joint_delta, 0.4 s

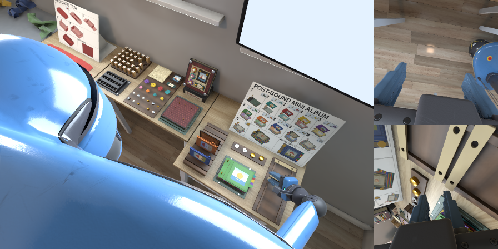R joints 20 -5 84 41 -69 25, 460 -208 62, 41 51 -76, -70 -36 -62, 26. L joints 70 27 76 0 -103 -70, 258 698 200, 0 0 -100, 0 -100 0, 94. Torso joints 831. Base. Camera 85 35 938, 40 25 -88, 54 -84 0

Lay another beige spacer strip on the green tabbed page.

R431566478333493738500 B500500500
